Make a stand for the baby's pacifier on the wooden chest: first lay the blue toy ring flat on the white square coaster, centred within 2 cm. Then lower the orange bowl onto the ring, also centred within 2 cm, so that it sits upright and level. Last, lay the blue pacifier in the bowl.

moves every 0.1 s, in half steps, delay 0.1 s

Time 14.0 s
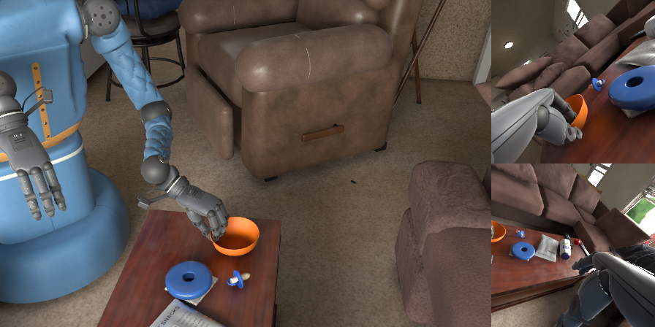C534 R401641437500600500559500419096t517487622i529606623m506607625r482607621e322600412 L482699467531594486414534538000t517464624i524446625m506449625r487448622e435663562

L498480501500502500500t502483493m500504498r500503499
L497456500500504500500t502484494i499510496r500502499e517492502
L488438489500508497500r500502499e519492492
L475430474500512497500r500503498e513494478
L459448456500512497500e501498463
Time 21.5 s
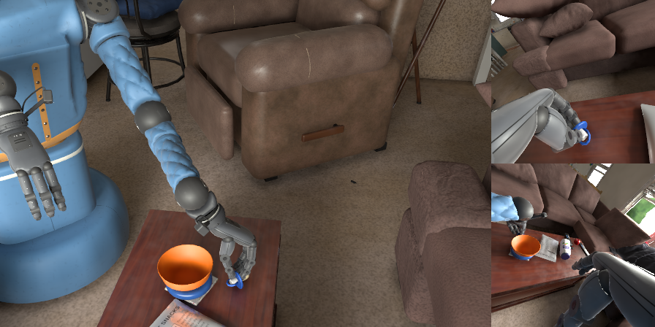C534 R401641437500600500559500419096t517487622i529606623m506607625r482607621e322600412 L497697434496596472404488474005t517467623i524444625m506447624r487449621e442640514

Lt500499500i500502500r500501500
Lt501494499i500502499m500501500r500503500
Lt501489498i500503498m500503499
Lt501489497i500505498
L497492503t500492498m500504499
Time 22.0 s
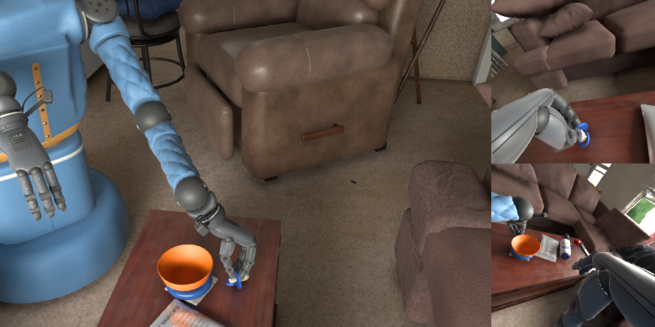C534 R401641437500600500559500419096t517487622i529606623m506607625r482607621e322600412 L497697434496596471404488474001t517464623i524446624m506448625r487451621e442640514

L498470501500504497500r500501500
L496444501502508496500
L483424501501514494500m500504498
L463418499501518494500e508510519
L436438496502520493500t501491498i500505498e497516515
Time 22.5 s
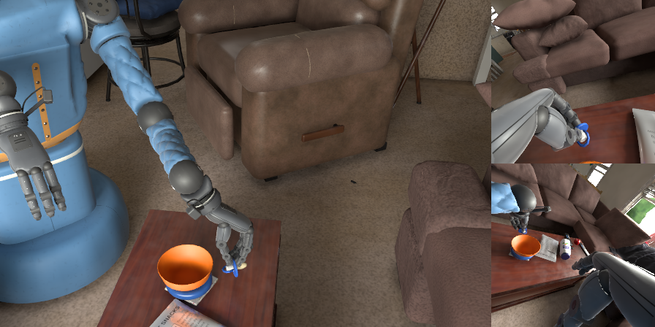C534 R401641437500600500559500419096t517487622i529606623m506607625r482607621e322600412 L494684434497596472402492482000t517464623i524447624m506448625r487452621e443642517

L415462492502520493500t501490497i500506498m500505498e482522513
L408484493502520493500t501488496i499507497m500505497
L414496494501520494500
L432508494501518494500t501488496i499508497m500506497
L456512497501514494500t501490497i499506498
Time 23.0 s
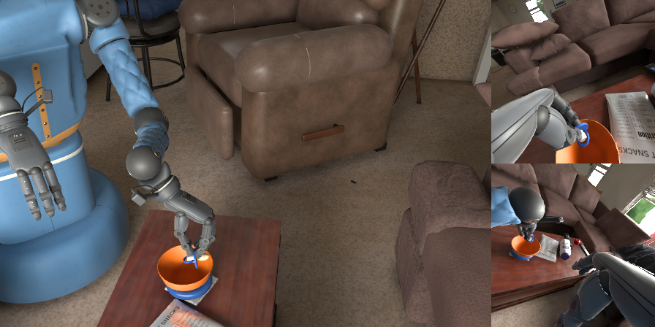C534 R401641437500600500559500419096t517487622i529606623m506607625r482607621e322600412 L473678432498596474400499501000t517464623i524447624m506448625r487452621e439649522

L477508501500508497500t501492498i500505499m500505498
L493500501500504500500
hold
L501498502
L501502502
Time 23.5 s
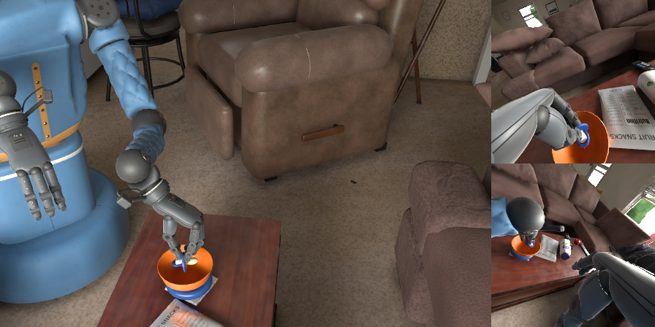C534 R401641437500600500559500419096t517487622i529606623m506607625r482607621e322600412 L468679432499597474400500507000t517464624i524447625m506449625r487452621e437651523

L501518502
L500536503
L500538503
L501528502498500501500
L500514500
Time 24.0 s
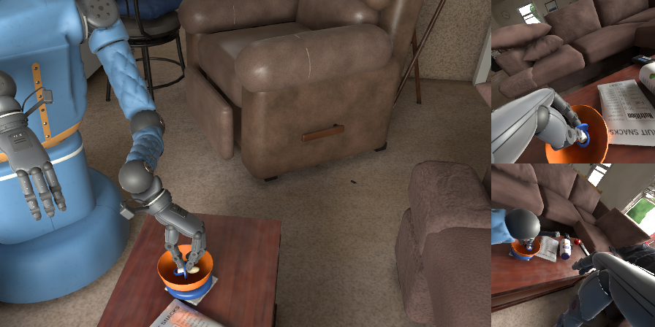C534 R401641437500600500559500419096t517487622i529606623m506607625r482607621e322600412 L469687432498597474400500507000t517464624i524447625m506449625r487452621e436652524

L498502501
Lt501489497i500506498
Lt501488496i500506497m500505497
Lt501491497i500505498m500504498
Lt500497499i500502499m500501499
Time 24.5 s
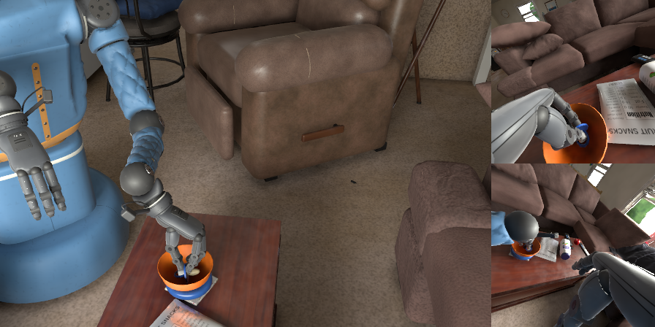C534 R401641437500600500559500419096t517487622i529606623m506607625r482607621e322600412 L469688432498596474400500507000t517464624i524447625m506449625r487452621e435653525

L498502501t500501500i500499500m500499500r500499500
Lt500502500i500499500m500498500r500498500
L500500503t500502500i500498500m500498500r500497500
L500498503t500502500i500497500m500497500r500497500
L500496503t500505500i501492500m500492500r499493500
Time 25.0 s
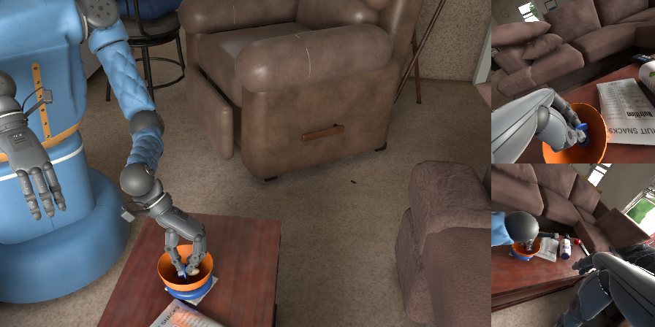C534 R401641437500600500559500419096t517487622i529606623m506607625r482607621e322600412 L469688432498596474400500507003t517467624i524446624m506447624r487450621e435653525

L501492504t500512500i502484500m500486500r499487500
L501484504t500519499i502480499m500480500r498482501
L500460503t500518500i502481500m500481500r498481501
L497436503m500485500e515484490
L495414512t500504500r499489500e519482492
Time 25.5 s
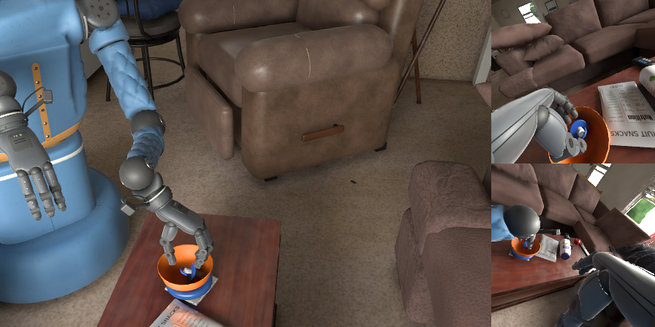C534 R401641437500600500559500419096t517487622i529606623m506607625r482607621e322600412 L469683432498596474400500507044t517485623i526423624m506425624r485429621e436652525

L492402525r499492499e519486495
L486408543t500499500
L481420555
L482434554r500499500
L486450543
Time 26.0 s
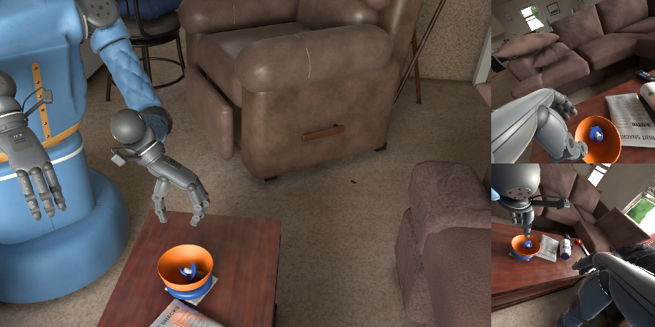C534 R401641437500600500559500419096t517487622i529606623m506607625r482607621e322600412 L466659442498596473400500507051t517487624i527420624m506420624r484420621e441650526

L494474524
hold
L498498501
hold
L498496501
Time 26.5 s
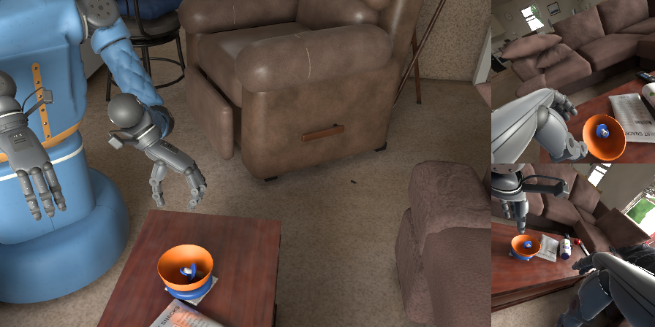C534 R401641437500600500559500419096t517487622i529606623m506607625r482607621e322600412 L464655447498596474400500507051t517487624i527420624m506420624r484419621e442651528

hold
hold
hold
hold
hold
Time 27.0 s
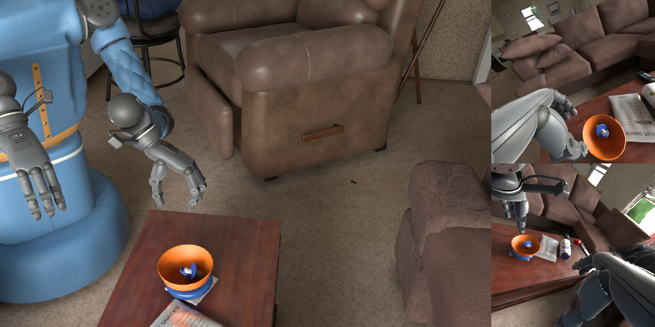C534 R401641437500600500559500419096t517487622i529606623m506607625r482607621e322600412 L464655447498596474400500507051t517487624i527420624m506420624r484419621e442651528

hold
hold
hold
hold
hold
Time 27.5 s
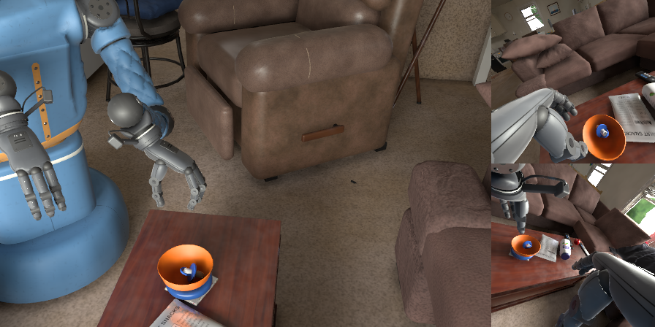C534 R401641437500600500559500419096t517487622i529606623m506607625r482607621e322600412 L464655447498596474400500507051t517487624i527420624m506420624r484419621e442651528

hold
hold
hold
hold
hold
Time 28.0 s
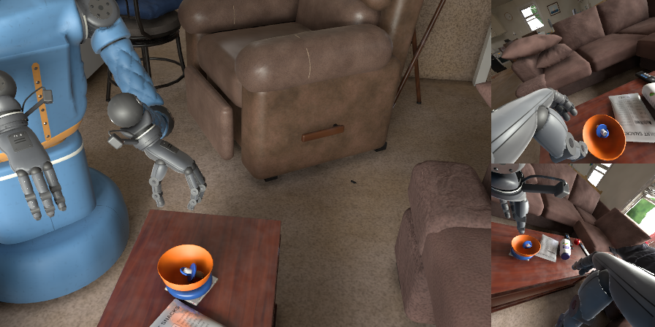C534 R401641437500600500559500419096t517487622i529606623m506607625r482607621e322600412 L464655447498596474400500507051t517487624i527420624m506420624r484419621e442651528

done
